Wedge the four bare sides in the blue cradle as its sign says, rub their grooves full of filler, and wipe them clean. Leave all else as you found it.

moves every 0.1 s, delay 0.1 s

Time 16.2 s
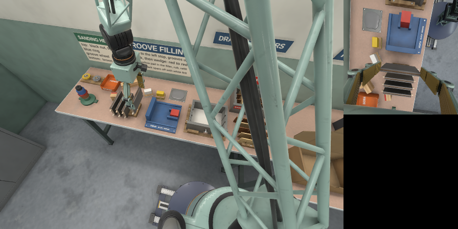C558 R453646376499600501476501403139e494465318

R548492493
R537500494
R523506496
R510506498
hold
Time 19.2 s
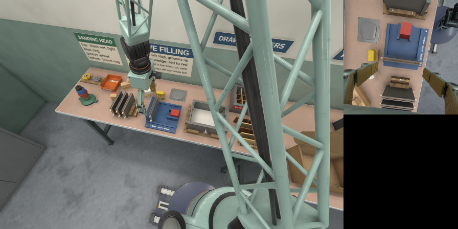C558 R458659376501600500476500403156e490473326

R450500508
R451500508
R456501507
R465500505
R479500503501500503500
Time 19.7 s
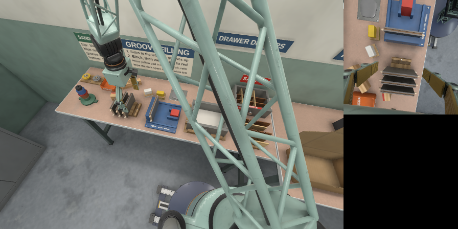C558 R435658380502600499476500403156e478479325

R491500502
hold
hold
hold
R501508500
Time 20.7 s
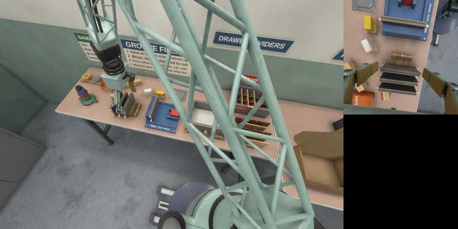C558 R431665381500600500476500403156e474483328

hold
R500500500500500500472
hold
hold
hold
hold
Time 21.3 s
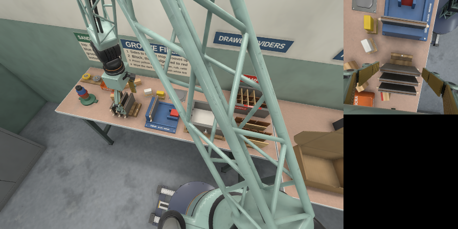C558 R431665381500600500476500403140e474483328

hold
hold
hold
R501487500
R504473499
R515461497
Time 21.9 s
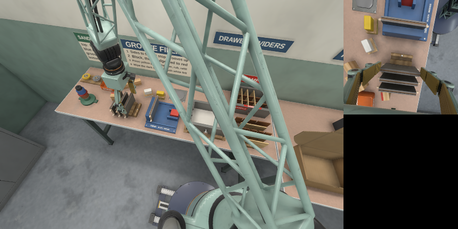C558 R432661380500600500476500403139e476480325

R526460495
R539466492
R548475491
R552482491
R552483491
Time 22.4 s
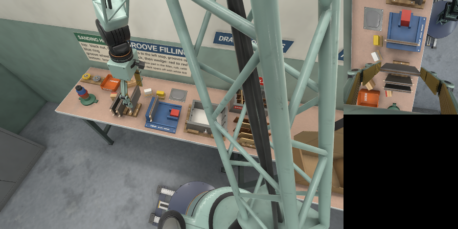C558 R448644377498600501476501403139e491466317

R552483491
R549486491
R536498493
R521511496
R509511499
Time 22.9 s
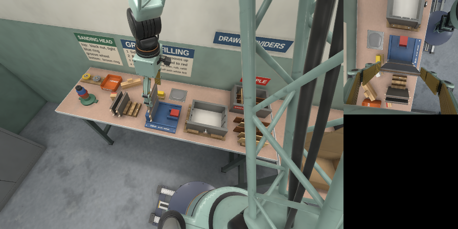C558 R473637373498600501476500403139e507457312

R502504499
hold
hold
R500513501
R500526501
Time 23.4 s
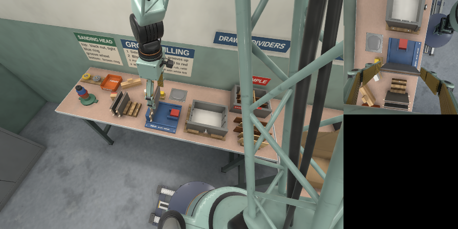C558 R476641372500600500476500403139e506459315

R500539501
R500542500
R498536501
R498525501
R499514500
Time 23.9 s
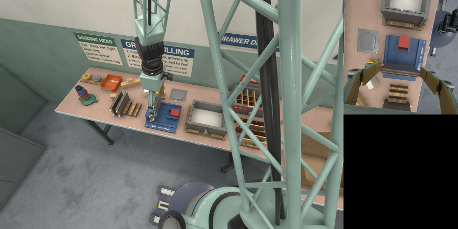C558 R475661372500600499476499403139e499470328

R499508501
R499503501
hold
hold
hold
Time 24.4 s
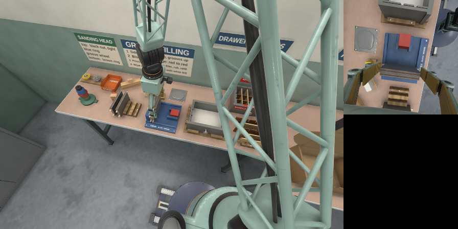C558 R475663373500600500476500403139e498472330

hold
R500502501500500500516
hold
hold
R500501500
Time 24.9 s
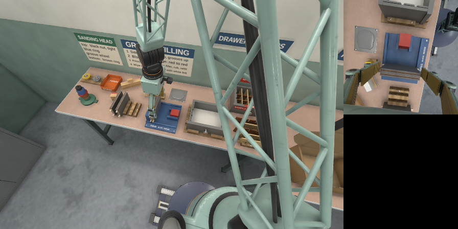C558 R475664373500600500476500403151e498472330

hold
hold
R497495500
R493486501
R481484504
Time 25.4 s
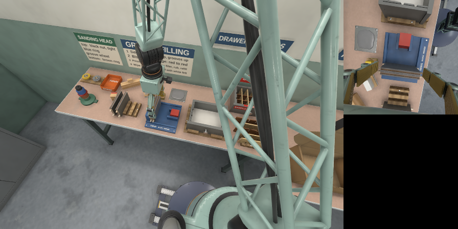C558 R474662373500600500476500403156e498471329

R464491507
R451498508
R448500509
R449500509
R449500510
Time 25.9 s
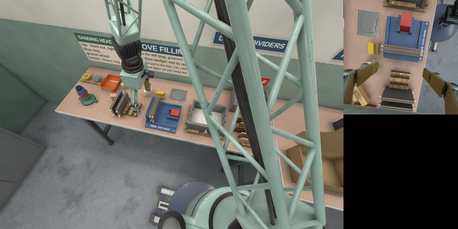C558 R449658378502600500476500403156e485475325

R449500509
R449501509
R455501508
R464500507
R477500504
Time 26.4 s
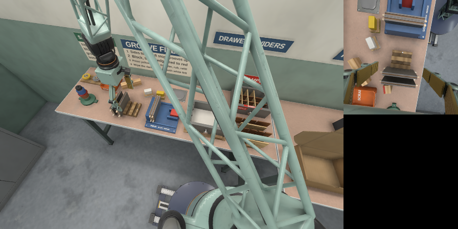C558 R424658382502600499476500403156e472483325

R490500502
hold
hold
hold
R501508500
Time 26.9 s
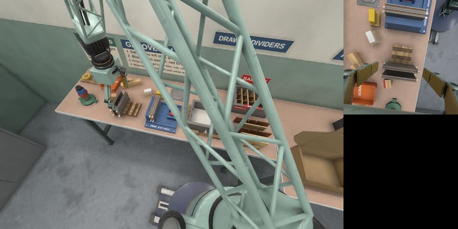C558 R422658383500600500476500403156e471483325

R501516500
R501517500
R501511500
R501505500
hold
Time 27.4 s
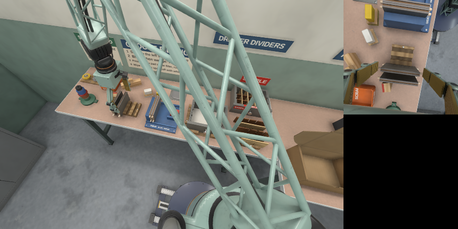C558 R422665383500600500476500403156e469487328

hold
R500499500500500500472
hold
hold
hold
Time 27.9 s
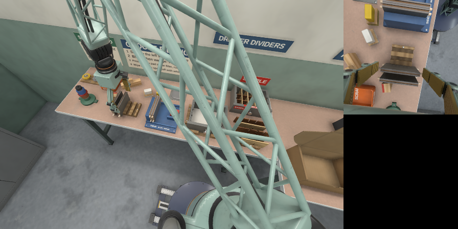C558 R422665383500600500476500403141e469487328

hold
hold
hold
hold
R501488499
R504474499
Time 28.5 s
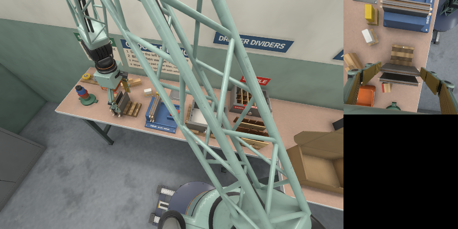C558 R423663383500600500476500403139e470485327

R515461497
R527460495
R541468492
R549479491
R553486490
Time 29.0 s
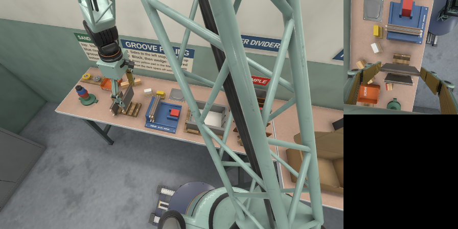C558 R439646379499600501476501403139e486470319

R553486490
R553486489
R553487490
R554487490
R550490491
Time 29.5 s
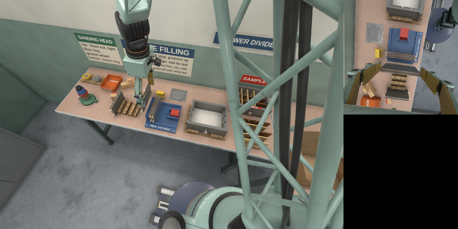C558 R466639374498600501476500403139e501460314

R537501493
R521511496
R508512498
hold
hold
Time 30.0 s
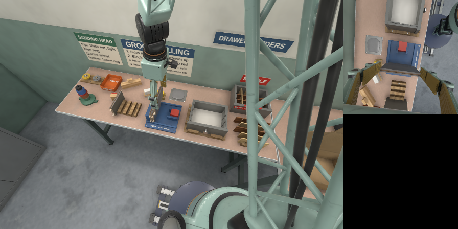C558 R480640371500600500476500403139e509457313

hold
R500512501
R500526501
R499539501
R499542500
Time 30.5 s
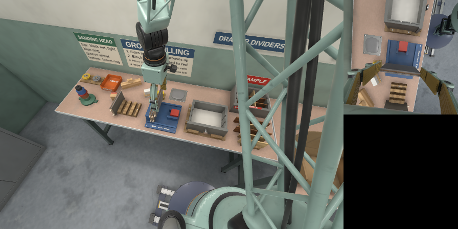C558 R479648371500600499476500403139e507460317

R498535500
R498524500500500500500
R499514500
R499509501
hold
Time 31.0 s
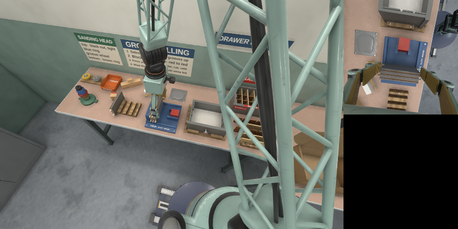C558 R479663372501600499476500403139e500471329

hold
R500501501
hold
R500502501500500500516
hold
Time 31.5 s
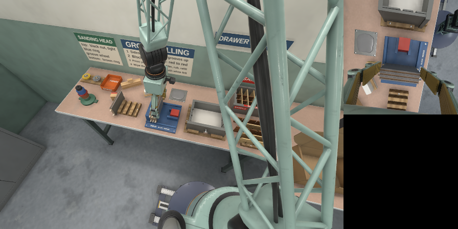C558 R478663372500600500476500403141e500471330

hold
hold
R500497499
R499489500
R495479501
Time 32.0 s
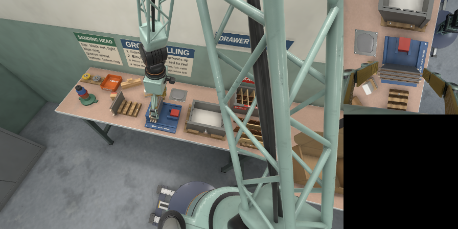C558 R479663372501600500476500403156e500471329

R483473503
R469475506
R458486508
R452498510
R450504510
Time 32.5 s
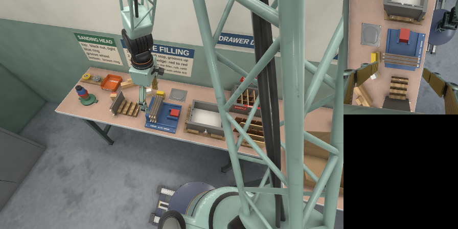C558 R464652375501600500476500403156e497466322

R451505510
R451504510
R450505510501500502500
R450504510
R450504509
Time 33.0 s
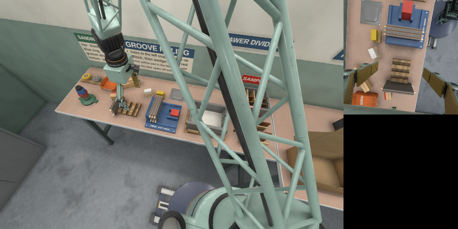C558 R437654380502600499476500403156e481475324

R451504510
R454505509
R465508507
R479511504
R491508502
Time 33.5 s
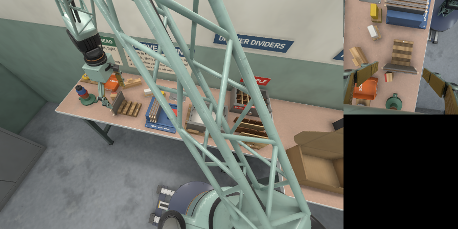C558 R414657385502600499476500403156e467486325

R498503501
hold
hold
R501508500
R501516499
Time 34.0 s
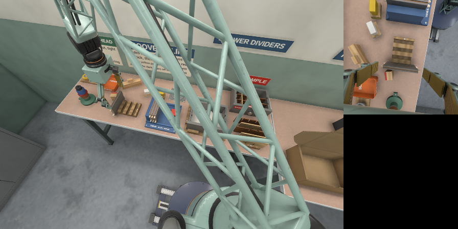C558 R413659385500600500476500403156e466487326

R501517500
R500511500
hold
R500501500
hold
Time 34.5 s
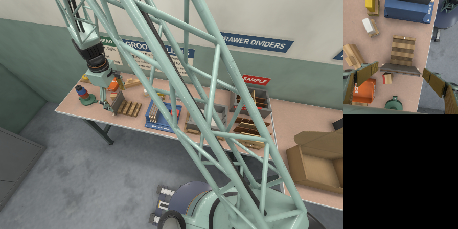C558 R413665385500600500476500403156e464491328

R500500500500500500472
hold
hold
hold
hold
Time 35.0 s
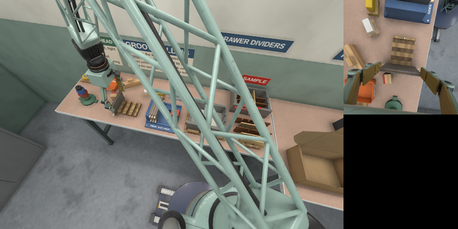C558 R413665385500600500476500403139e464491328

hold
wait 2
R502488500
R505474499
R518465496
R532466493
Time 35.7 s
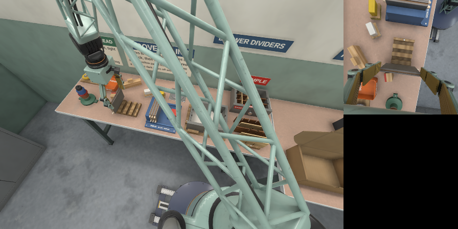C558 R417655385500600501476501403139e470484324

R544473491
R550482490
R553488490
R553488489
R553487489
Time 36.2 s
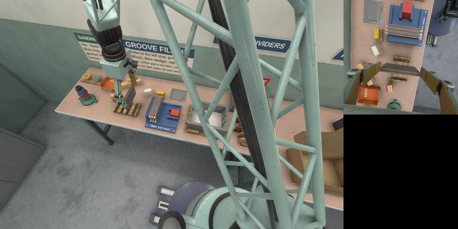C558 R443645379498600501476501403139e488468318

R553487489
R554487489
R554488489
R553488489
R549490490
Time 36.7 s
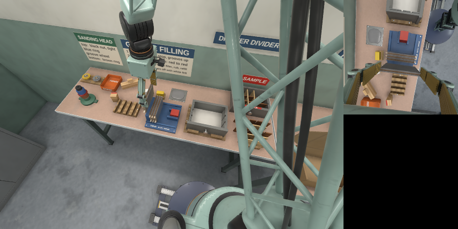C558 R469639373498600501476500403139e503459313

R536501493
R521512496
R508512499
hold
hold
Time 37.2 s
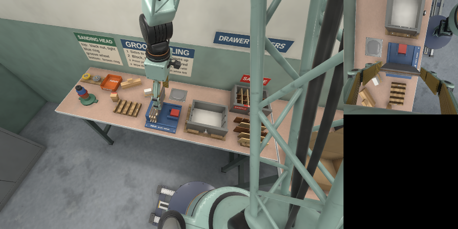C558 R483640370500600500476500403139e511456313

R500500500
R500502500
R500512500
R500525500
R499538501500500499500
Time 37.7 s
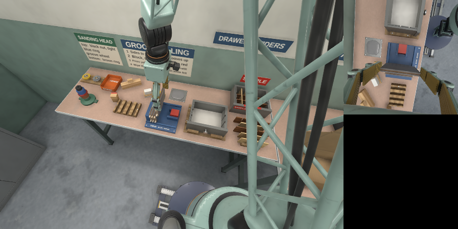C558 R483646370501600500476500403139e508459317

R499543501
R498536501
R498523501
R498513501
R499509501
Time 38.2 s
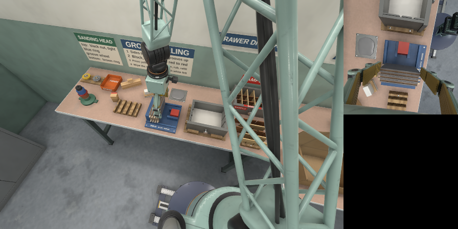C558 R482662371502600500476500403139e502469328

hold
hold
R500502500500500500516
hold
hold
